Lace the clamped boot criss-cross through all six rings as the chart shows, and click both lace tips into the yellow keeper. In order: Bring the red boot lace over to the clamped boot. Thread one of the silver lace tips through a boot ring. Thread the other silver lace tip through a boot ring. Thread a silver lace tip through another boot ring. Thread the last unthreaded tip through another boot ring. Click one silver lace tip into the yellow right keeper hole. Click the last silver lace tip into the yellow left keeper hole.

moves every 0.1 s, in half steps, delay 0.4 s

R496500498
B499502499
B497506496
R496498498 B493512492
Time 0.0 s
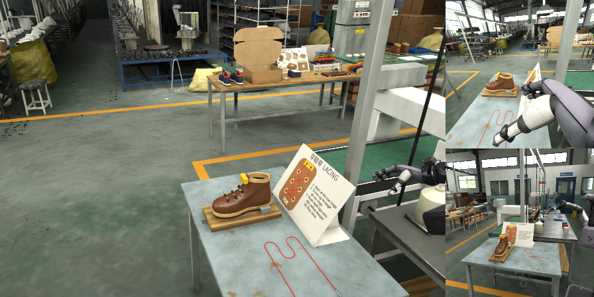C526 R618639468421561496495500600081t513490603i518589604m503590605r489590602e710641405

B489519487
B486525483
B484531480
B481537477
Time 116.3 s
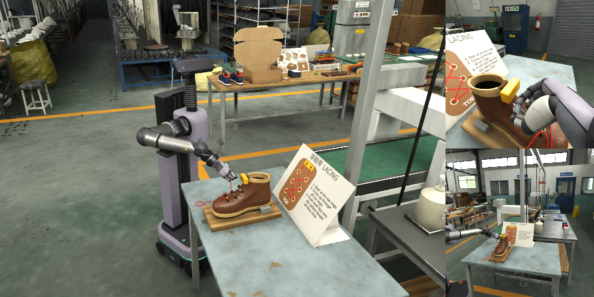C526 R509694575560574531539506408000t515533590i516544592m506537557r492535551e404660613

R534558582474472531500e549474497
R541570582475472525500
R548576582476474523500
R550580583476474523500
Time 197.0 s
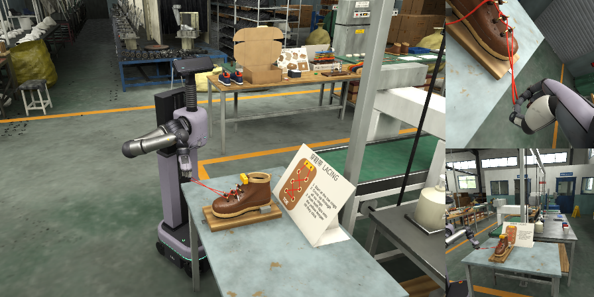C526 R453707591497598517522517404000t515534591i516544592m506538553r491536547e380684624

R488488519503490502500
R487488520503490502500
R489488521503490502500
hold
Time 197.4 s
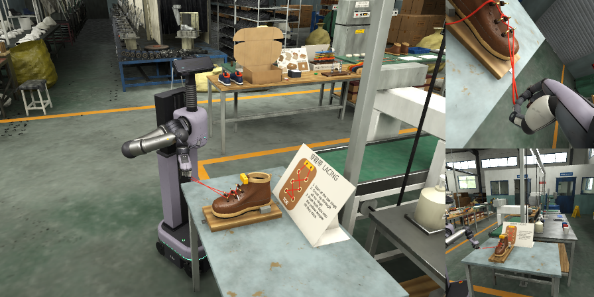C526 R453706593496598518524518405000t515534591i516544592m506538553r491536547e379685624

R496494510502496501500
hold
hold
hold
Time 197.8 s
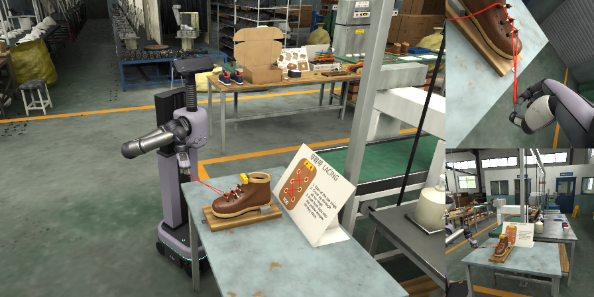C526 R451704596494598519529520406000t515534591i516544592m506538553r491536547e378686625

hold
hold
R502500501
hold
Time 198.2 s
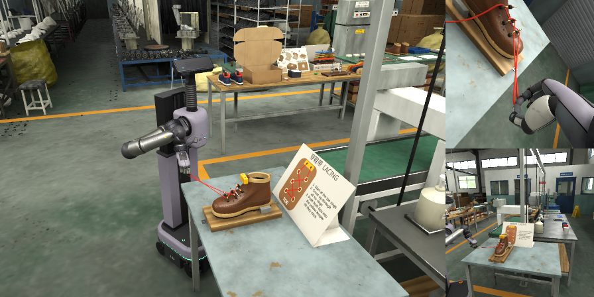C526 R450704596494598519530520407000t515534591i516544592m506538553r491536547e378686626

hold
hold
hold
hold
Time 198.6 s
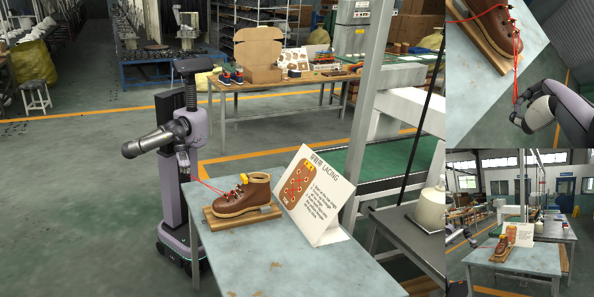C526 R450704596494598520530520407000t515534591i516544592m506538553r491536547e378686626

hold
hold
hold
hold
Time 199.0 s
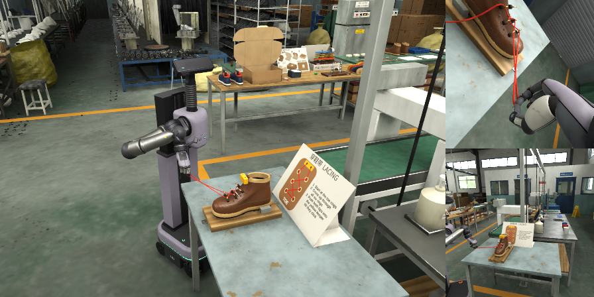C526 R450704596494598520530520407000t515534591i516544592m506538553r491536547e378686626

hold
hold
hold
hold
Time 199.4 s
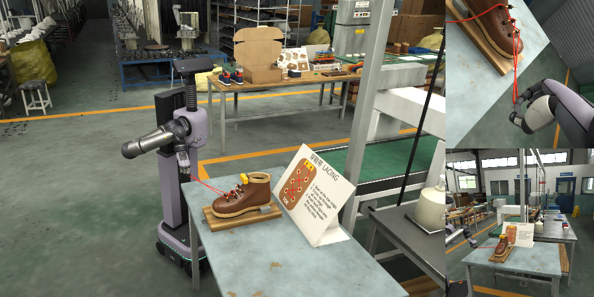C526 R450704596494598520530520407000t515534591i516544592m506538553r491536547e378686626

R519528493496504500500
R535556486490508496500
R548578483486510496500
R551586482484512495500
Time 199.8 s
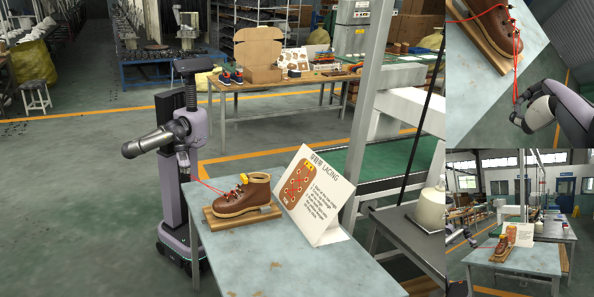C526 R450704596494598520530520407000t515534591i516544592m506538553r491536547e378686626

R550586484484512495500
R544584485484512495500
R540580489484512495500
R536578492486512496500
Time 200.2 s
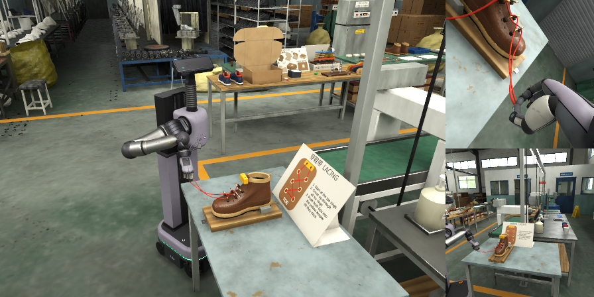C526 R456715593496599514525515404000t515534591i516544592m506538553r491536547e379685624

R532576494486512496500
R529572495486510496500
R521552497489508498500
hold
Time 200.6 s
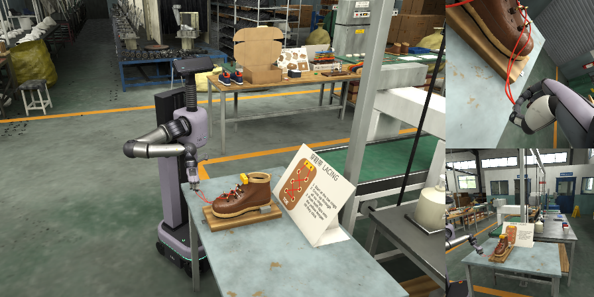C526 R463728591499600506519506402000t515534591i516544592m506538553r491536547e383682621

hold
hold
hold
hold
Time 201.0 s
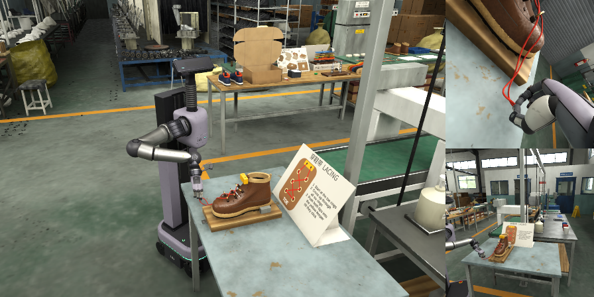C526 R467737589500600500514500401000t515534591i516544592m506538553r491536547e388679617

Rt500506496i501494496
Rt500499498i500502498m500499504r501499503
Rt500490499i499510499m500500505r501498506
Rt499487501i498513500m499499508
Rt499488502i498512501r500499505
Rt499494500i499506500m500500504r500499503
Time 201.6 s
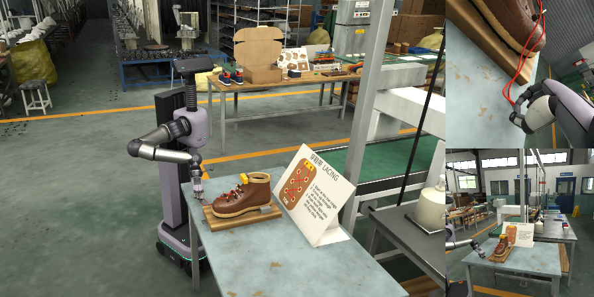C526 R467738589500600500513500401000t515534591i516544592m506538553r491536547e389679617

Rt500498499i500502500m500500502
Rr500500501
R502496501
R502490501
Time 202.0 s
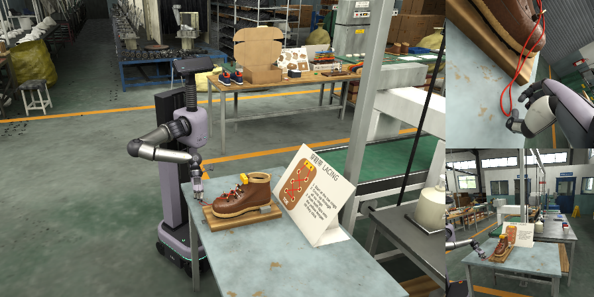C526 R467738589500600500513500401013t514522591i514557592m505537561r492534554e389679617

R503478499
R508460495500502500500
R514440490500504500500
R523422481500508500500
R536410473504516498500
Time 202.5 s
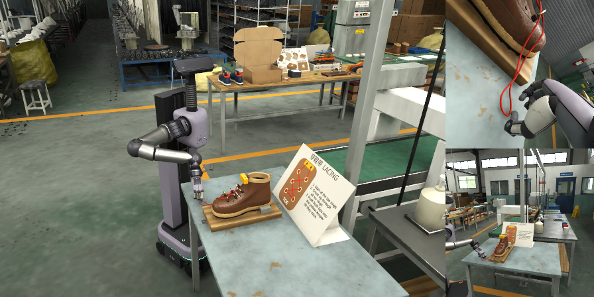C526 R467737589500600500513500401014t514521590i514558592m505537562r492534555e388679617

R549404462509528494500
R559402454512538491500e575442471
R566402451514542490500e584438474
R568402451515544488500e591440479
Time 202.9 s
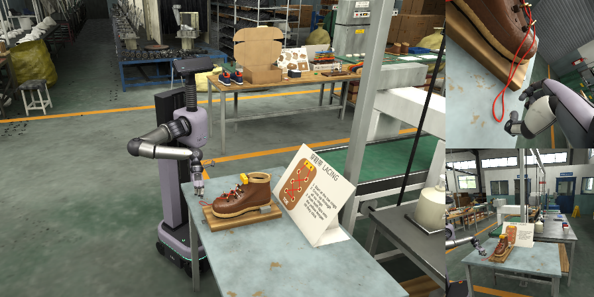C526 R469728587501600500511500401014t514521590i514558592m505537562r492534555e391675615

R571402450515544488500e594440485
R560416460512538489500
R541446476
hold
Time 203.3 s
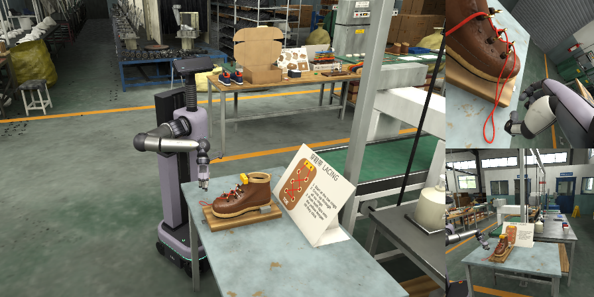C526 R478713580505600506491506401014t514521590i514558592m505537562r492534555e404666611

R506488499501504498500
R502494501500502500500
hold
hold
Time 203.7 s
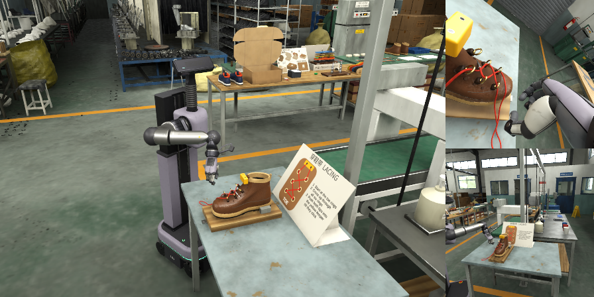C526 R487701574512599511473514405014t514521590i514558592m505537562r492534555e414660610

hold
B504501499
B513505498
B523509496
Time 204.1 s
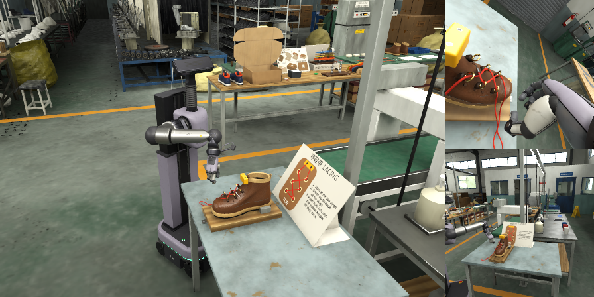C526 R487700573513599511472514405014t514521590i514558592m505537562r492534555e415659610

B525510495
R505502499 B516507497
hold
R499496502 B493495503
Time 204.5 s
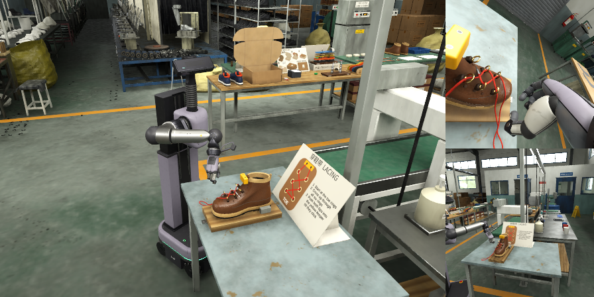C526 R489700572513599510471514405014t514521590i514558592m505537562r492534555e419659608

B483493501
hold
hold
hold
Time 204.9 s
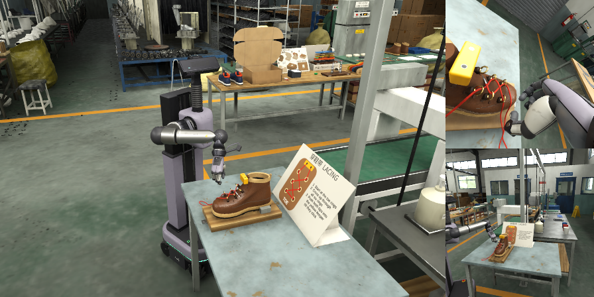C526 R494700570513599510471514405014t514521590i514558592m505537562r492534555e421659607

hold
hold
hold
hold
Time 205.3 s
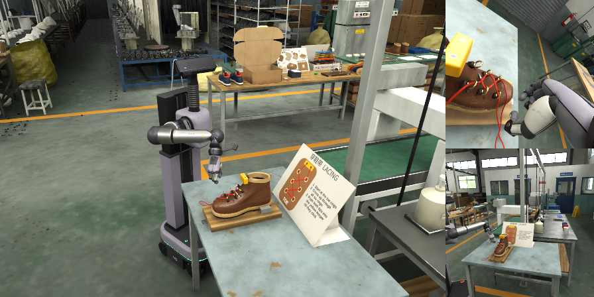C526 R490699572513599510471514405014t514521590i514558592m505537562r492534555e418659609

hold
hold
hold
hold
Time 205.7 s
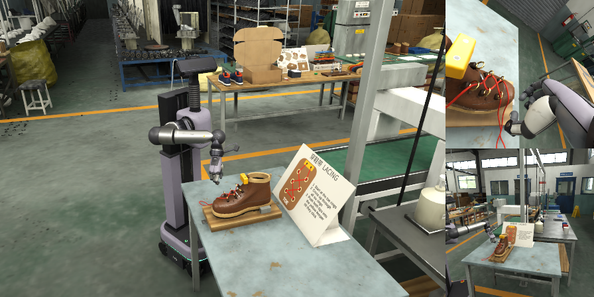C526 R491700572513599511471514405014t514521590i514558592m505537562r492534555e418659609

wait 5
B497499500
B495498501
B495498501
B497498501
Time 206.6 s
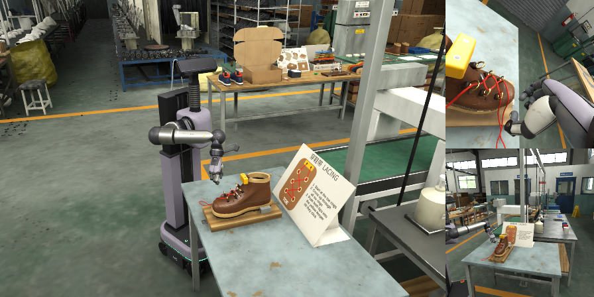C526 R491700571513599511471514405014t514521590i514558592m505537562r492534555e418659609

R505498499504512500500t500505500i500495500 B502501500
R514498492514532499500
R523500486522552499500i500495500
R524498484527564498500i501495500
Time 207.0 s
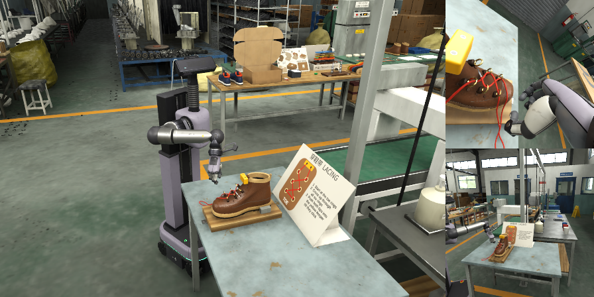C526 R489700572513599511471514405014t514521590i514558592m505537562r492534555e417659609

R519496484528570496500
R521496485528572496500t500501500
R525498485530572497500t500502500i500499500
R525498485530572497500t500498500i500499500
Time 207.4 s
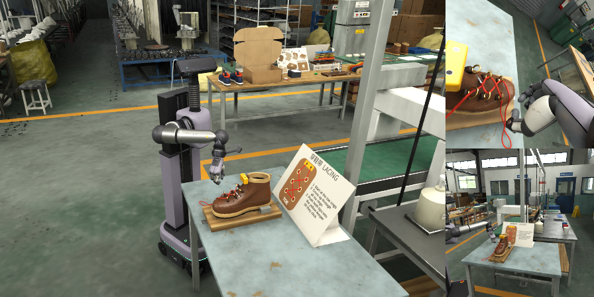C526 R493700570516597517451523416007t514526590i515553592m505537562r492534555e425657609

R526502488525564497500t501503498i501495497m500500499r500500499e584500511
R531506488520550498500t501502500i499500500m500500501r500500501e582504515
R537510490513534498500t500504499i500497499m500500499r500500499
R541516490t501507497i501494497m500500498r500500498
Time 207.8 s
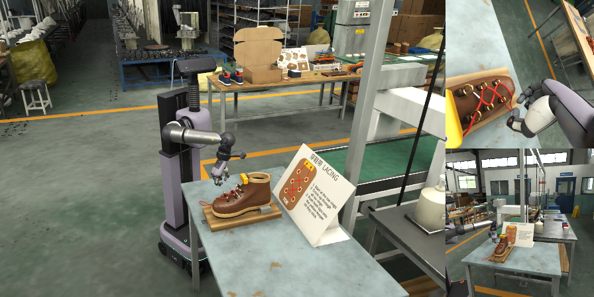C526 R496699568527593524424536446004t514527590i515550592m505537562r492534555e438657609

R536516494t500500501i500502501m500500501r499500500
R524510498m500500501r500500501
hold
hold
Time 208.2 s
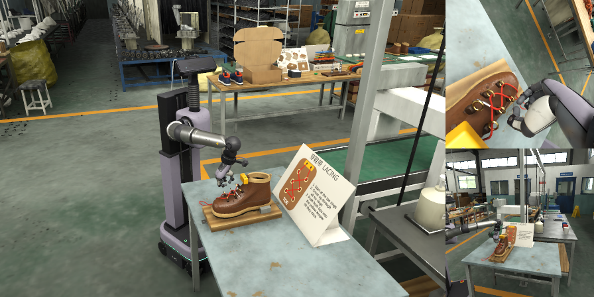C526 R502701565533591526414541469000t515530589i516547590m505537561r492534554e451658612

hold
hold
hold
hold
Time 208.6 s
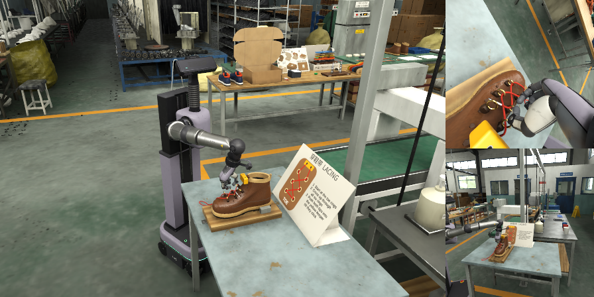C526 R505703565534590526414541470002t515529591i515550592m505537562r492534555e455660613

hold
R498496503
hold
hold
R499498502
R499498502
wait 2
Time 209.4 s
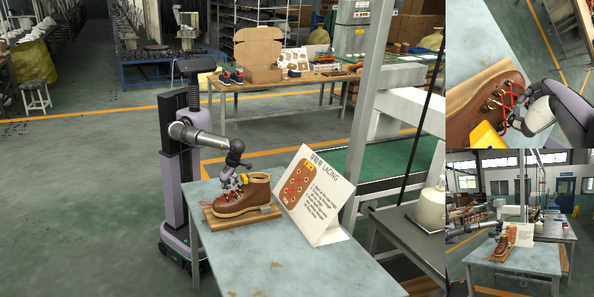C526 R505703565534591526414541470002t515529591i515550592m505537562r492534555e455659613

R508510502
R515522502
R518528501
R518526501
R512522503
R509518505
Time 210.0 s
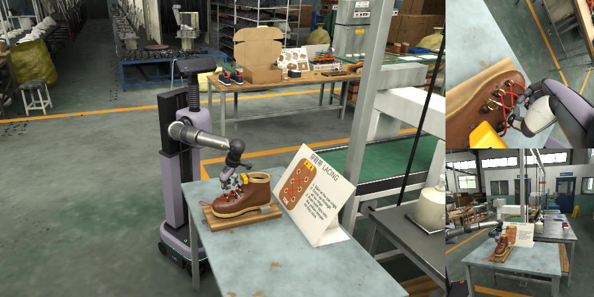C526 R506704565534590526414541470002t515529591i515550592m505537562r492534555e456660613

hold
R502504504
hold
hold
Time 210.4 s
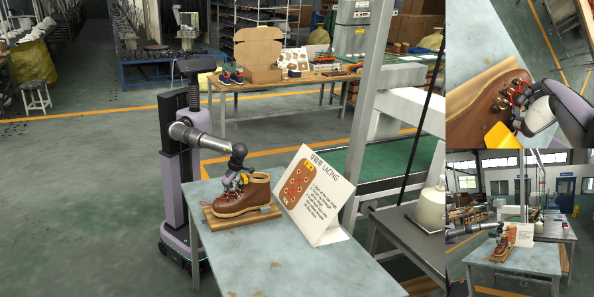C526 R508708565534591526414541470002t515529591i515550592m505537562r492534555e459662613

R501498503
hold
hold
hold
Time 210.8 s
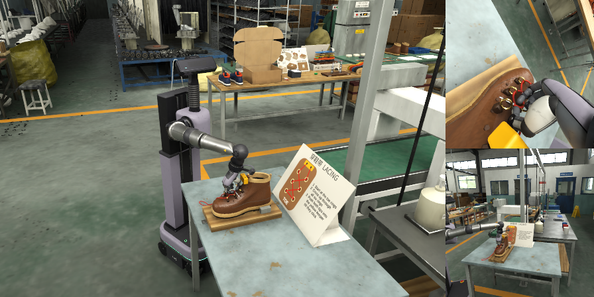C526 R508709565534591526414541470002t515529591i515550592m505537562r492534555e459663613

hold
hold
hold
hold
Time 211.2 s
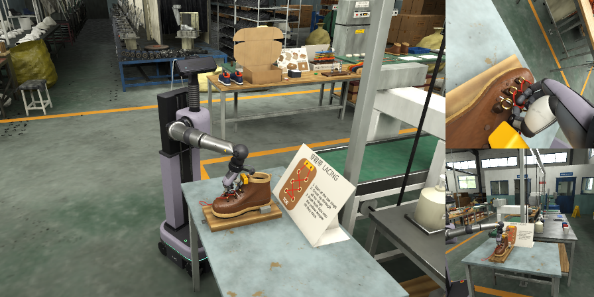C526 R508709565534591526414541470002t515529591i515550592m505537562r492534555e459663613

hold
hold
hold
hold
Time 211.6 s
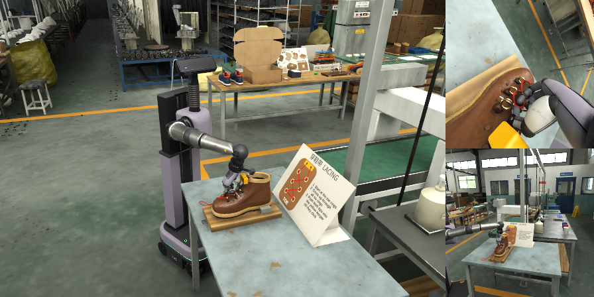C526 R508709565534591526414541470002t515529591i515550592m505537562r492534555e459663613

hold
hold
hold
hold
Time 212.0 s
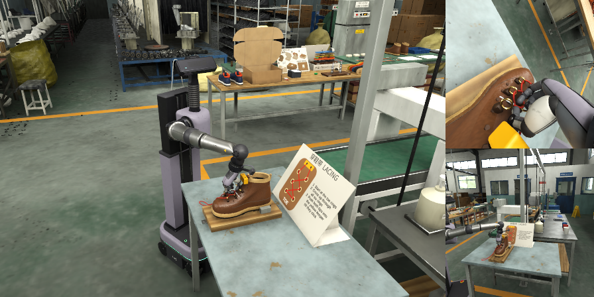C526 R508709565534591526414541470002t515529591i515550592m505537562r492534555e459663613

hold
hold
hold
hold
